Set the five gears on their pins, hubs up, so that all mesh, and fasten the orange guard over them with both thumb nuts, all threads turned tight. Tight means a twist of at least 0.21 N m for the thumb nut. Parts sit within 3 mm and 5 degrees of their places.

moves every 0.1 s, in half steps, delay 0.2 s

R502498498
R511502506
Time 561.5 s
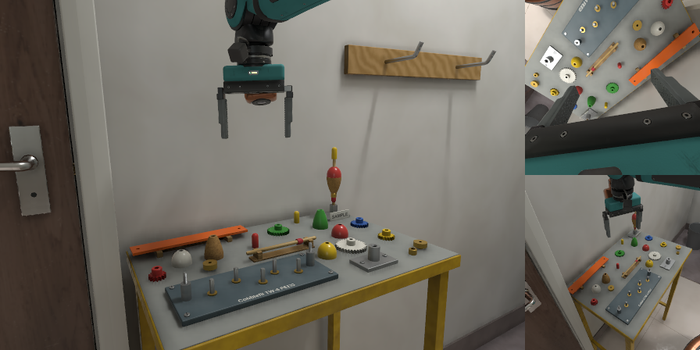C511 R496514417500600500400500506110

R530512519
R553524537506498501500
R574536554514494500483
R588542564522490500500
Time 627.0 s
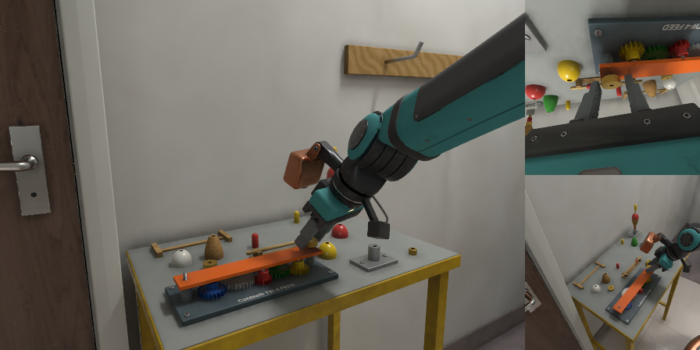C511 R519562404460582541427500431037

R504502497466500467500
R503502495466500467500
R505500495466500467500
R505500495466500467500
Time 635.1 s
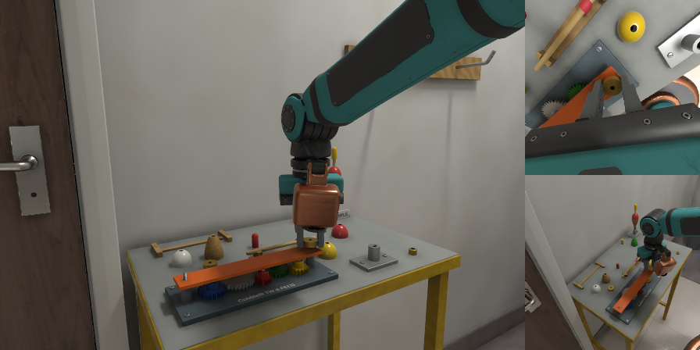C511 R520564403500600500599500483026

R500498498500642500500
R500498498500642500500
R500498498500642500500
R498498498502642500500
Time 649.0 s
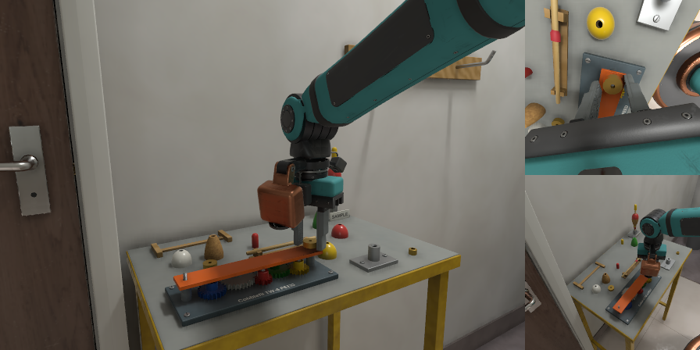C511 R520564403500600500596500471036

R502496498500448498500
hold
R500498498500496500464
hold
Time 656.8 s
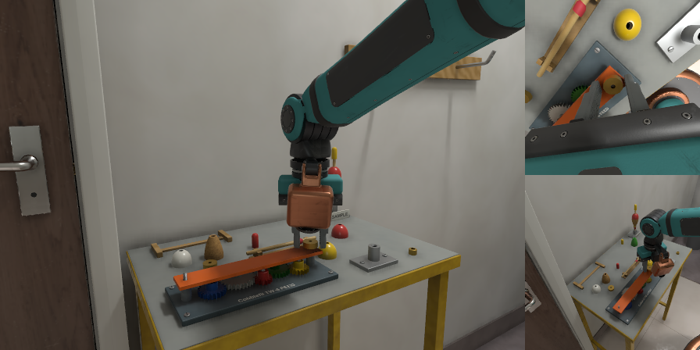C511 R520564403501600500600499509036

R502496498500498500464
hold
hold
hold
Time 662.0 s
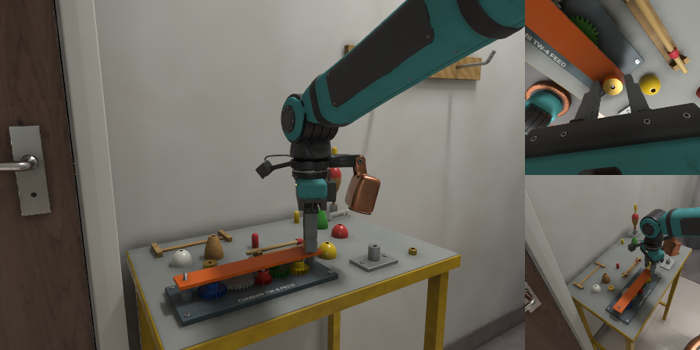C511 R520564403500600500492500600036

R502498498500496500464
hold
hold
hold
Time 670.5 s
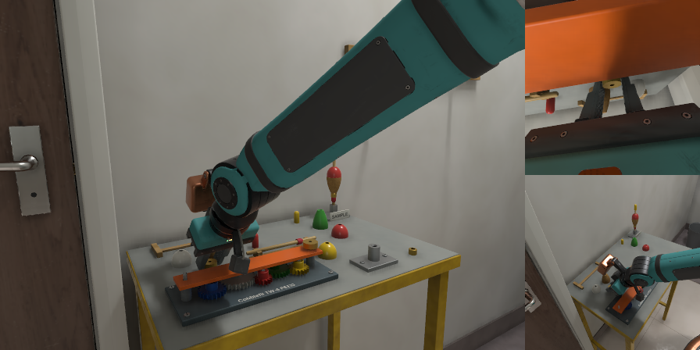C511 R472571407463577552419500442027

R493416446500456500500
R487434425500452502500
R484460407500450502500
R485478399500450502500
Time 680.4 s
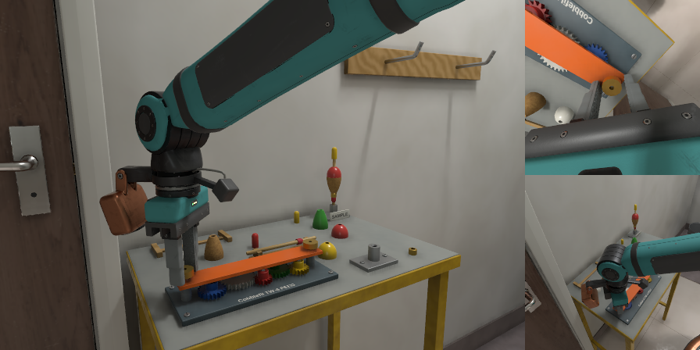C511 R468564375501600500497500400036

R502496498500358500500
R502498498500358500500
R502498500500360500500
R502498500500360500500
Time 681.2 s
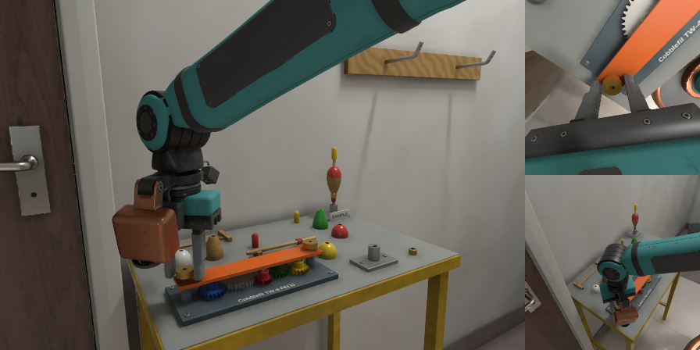C511 R469564375500600501600500504036

R502498498500426500500
hold
hold
R500496498500500500464
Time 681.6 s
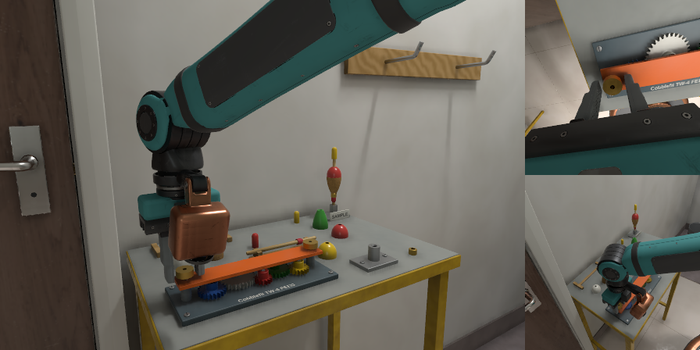C511 R469564375500600501585499553036

hold
hold
R500498498500500500500
R502498498500524500500
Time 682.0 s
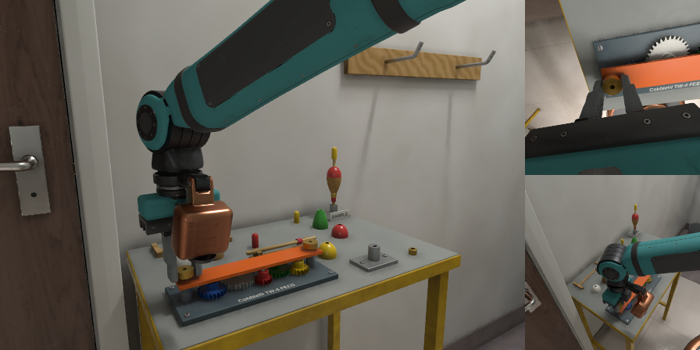C511 R469564375500600501584499554027

R502498498500568500500
R502498498500610500500
R500498498500632500500
R502498498500638500500
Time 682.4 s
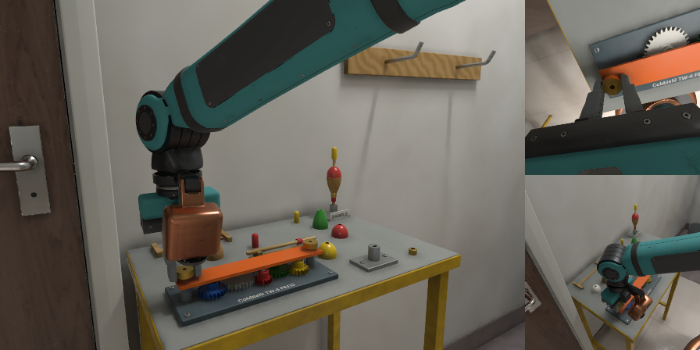C511 R469564375501600500597499526027

R502498498500640502500
R502498498500640502500
R502498498500642502500
R502498498500642500500
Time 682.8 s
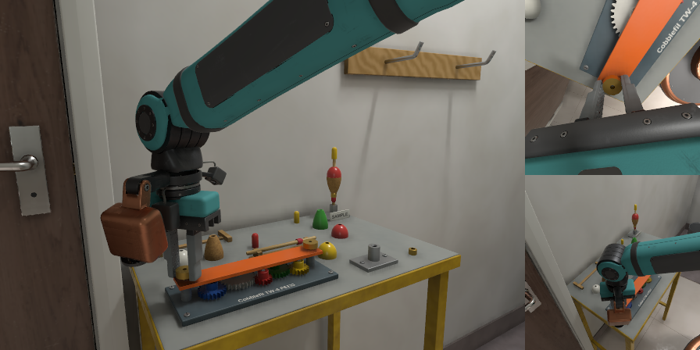C511 R468564375501600500585500448027

R502498498502642500500
R502498498502640500500
R502498498502640500500
R502498498502640502500
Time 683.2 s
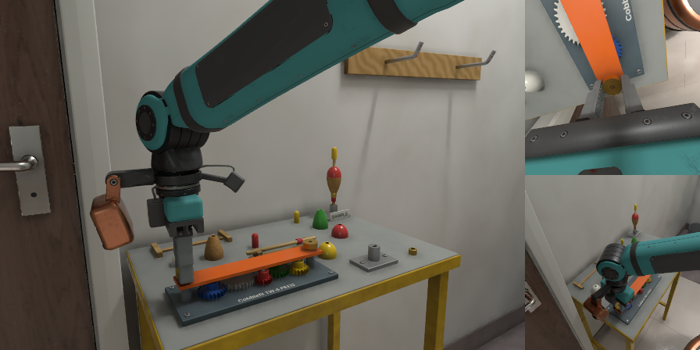C511 R468564375501600500519500402027

R502498498502642500500
R502498498502642500500
R502498498502642500500
R502498498502640500500
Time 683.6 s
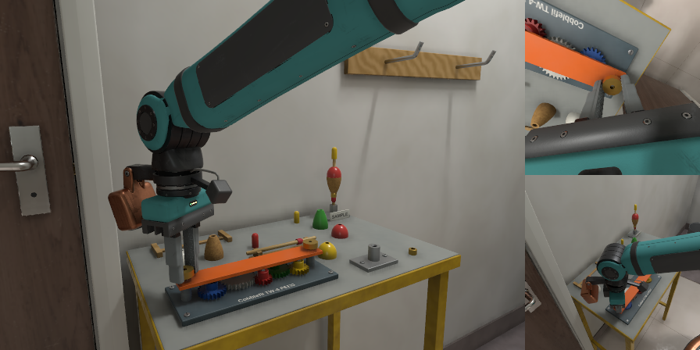C511 R468564375500600500441500419027

R501498496502640500500
R501498496502640500500
R501498496502642500500
R501498496500642500500
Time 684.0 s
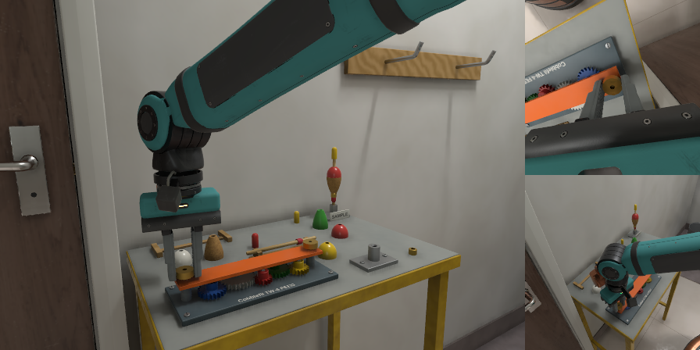C511 R468564375500600500401500488027

R501498496500642500500
R501498496500640500500
R501498496500640500500
R501498496500640500500
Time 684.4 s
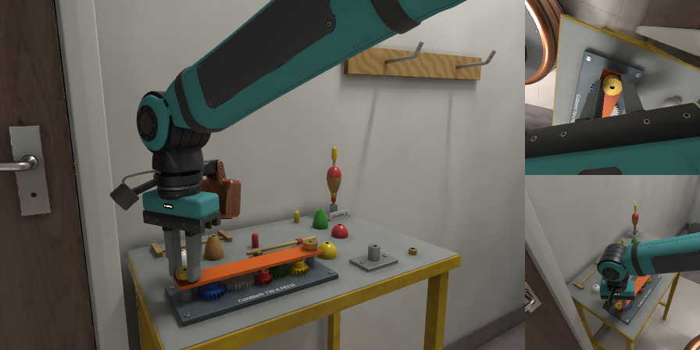C511 R469564375500600501424500565027

R499498496500642500500
R499498496500642502500
R499498496500642502500
R500498498500616502500
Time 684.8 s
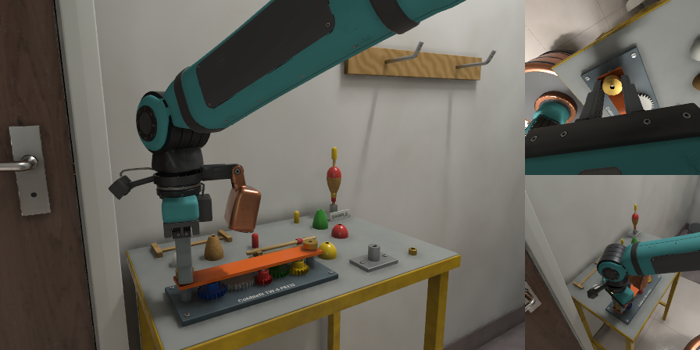C511 R469564375501600500496500600027

R500498498500572500500
hold
hold
hold
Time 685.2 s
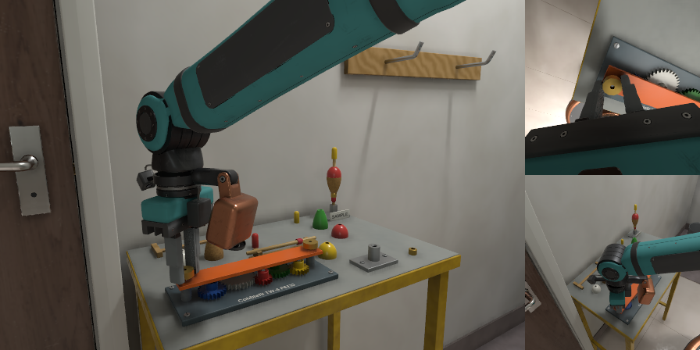C511 R469564375501600500545500589027

hold
R500498498500500500510
R500498498500500500509
hold
hold
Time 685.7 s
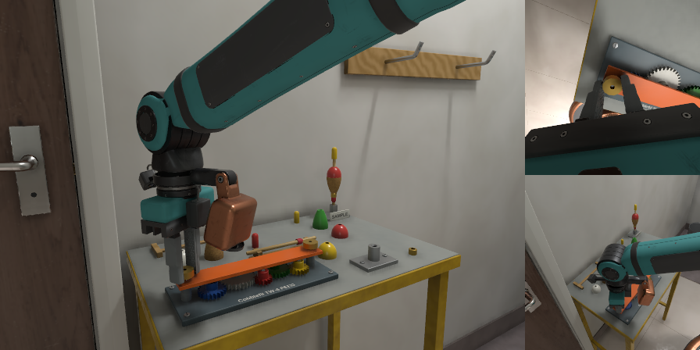C511 R469564375501600500547500589036

R502496498502492500500
R502496498500454500500
R502496498500410500500
R502498498500376500500
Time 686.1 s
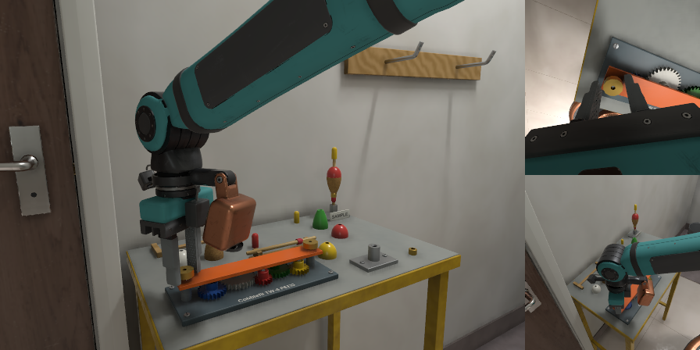C511 R468564375501600500544499590036

R502498498500364500500
R502498498500360500500
R502496500500360500500
R502496500500358500500
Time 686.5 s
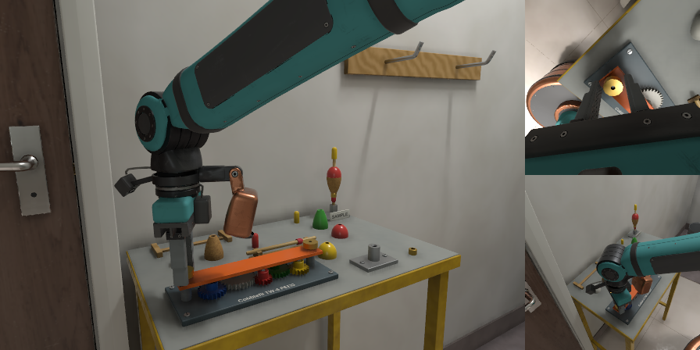C511 R468564375501600500468500595036

R502496498500358500500
R502498498500358500500
R502498498500360500500
R502498498500360500500
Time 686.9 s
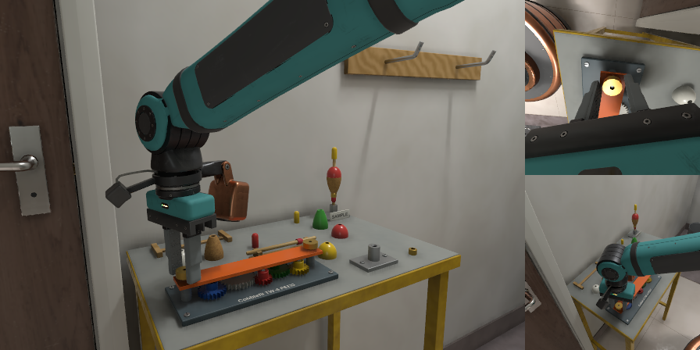C511 R468564375501600500413500549036

R502496498500360500500
R502496498500360500500
R502496498498358500500
R502498500498358500500
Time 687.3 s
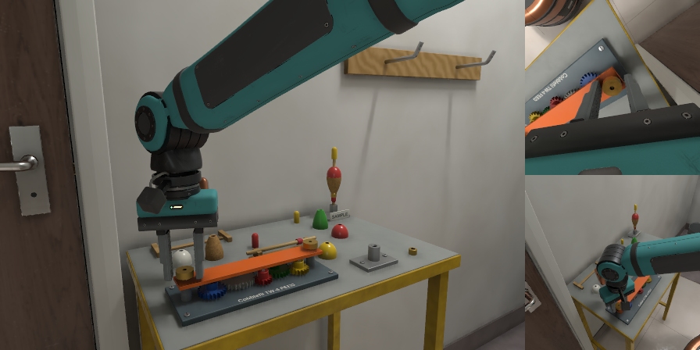C511 R468564375501600501405501470036

R502498500498358500500
R502498500500360500500
R502496498500360500500
R502496498500360500500
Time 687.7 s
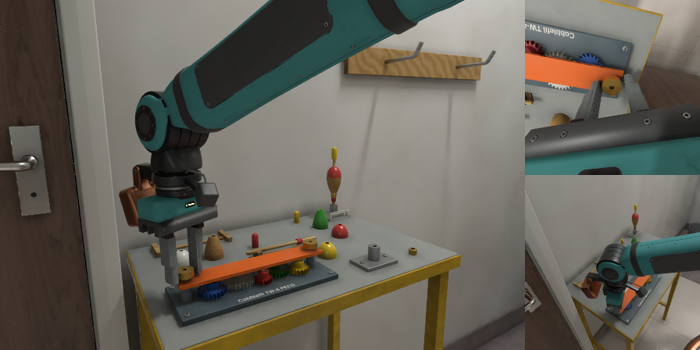C511 R468564375501600500467500406036

R502496498498360500500
R502498498498358500500
R502498498498358500500
R502498498500358500500
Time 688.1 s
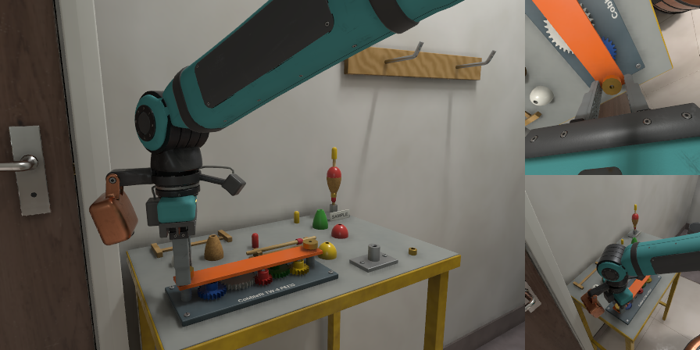C511 R468564375501600500537500407036

R502498500500360500500
R502498500500360500500
R502498500500360500500
R502496498500360498500
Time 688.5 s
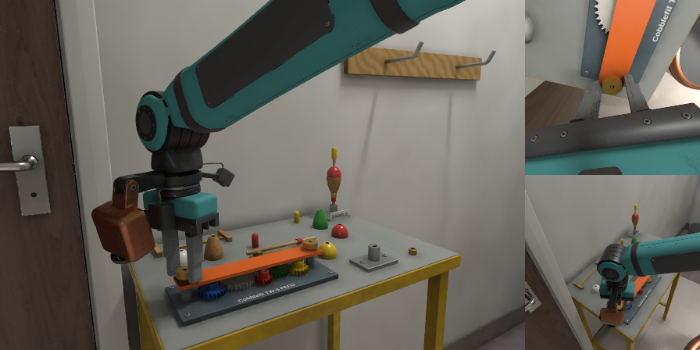C511 R468564375500600500593500464036

R502496498500366498500
R502496498500404500500
R502498498500448500500
hold
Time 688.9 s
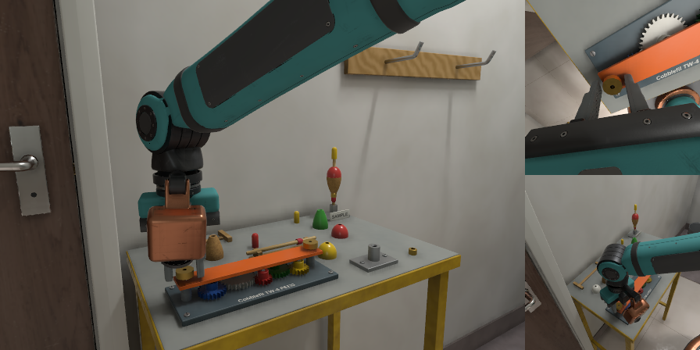C511 R468564375501600500591499541036

R502498498500496500464
hold
hold
hold
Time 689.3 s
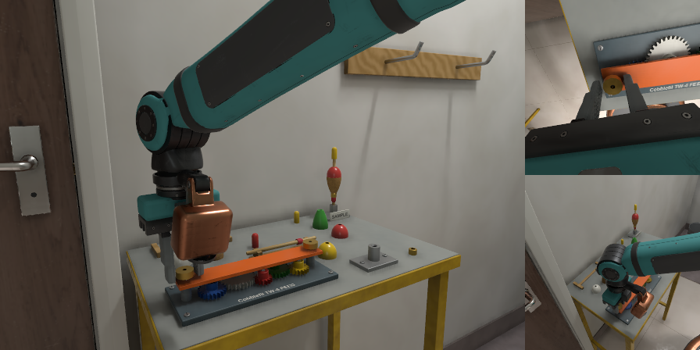C511 R469564375500600500584500554027

R500496498500508500500
R500496498500546500500
R500498498500590500500
R500498498500624500500
R500498498500636500500
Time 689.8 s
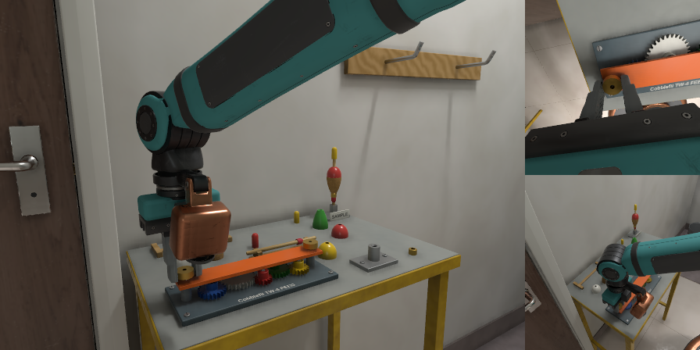C511 R469564375501600500591499542027

R502498498500640500500
R502498498500642500500
R502498498502642500500
R502498498502642500500
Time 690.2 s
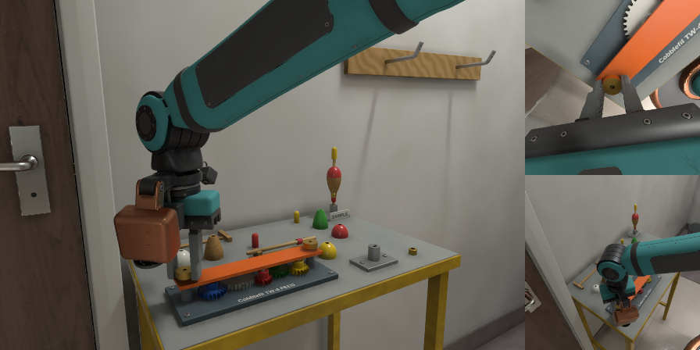C511 R468564375501600500594499466027

R502498498502640500500
R502498498500640502500
R502498498500642502500
R502498498502642502500
